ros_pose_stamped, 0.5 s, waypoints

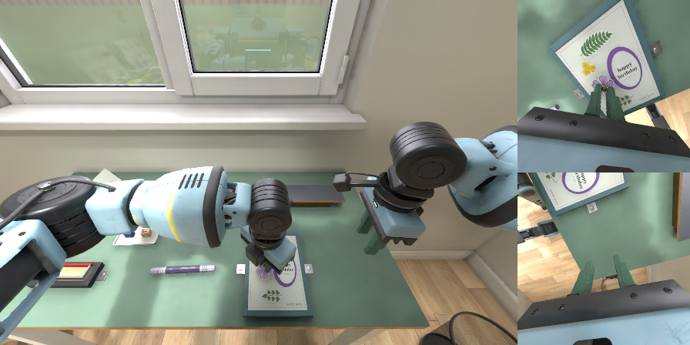R 440 -223 142, 0 0 -100, 100 -9 0, 36. L 434 -16 45, 1 1 -100, -71 -71 -1, 11. Base. Camera 224 0 499, 77 0 -64, 0 -100 0
right_pose: {position: {x: 0.4397, y: -0.2232, z: 0.1419}, orientation: {x: 0.738, y: 0.675, z: 0.000, w: 0.001}}
right_gripper: {position: 0.0360}
left_pose: {position: {x: 0.4337, y: -0.0162, z: 0.0449}, orientation: {x: -0.924, y: 0.382, z: -0.003, w: 0.004}}
left_gripper: {position: 0.0106}
base: {forward: 0.0000, left: 0.0000, turn_left: 0.000}

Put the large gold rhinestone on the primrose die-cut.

left_pose: {position: {x: 0.4320, y: -0.0126, z: 0.0338}, orientation: {x: -0.925, y: 0.379, z: -0.004, w: 0.001}}
left_gripper: {position: 0.0080}
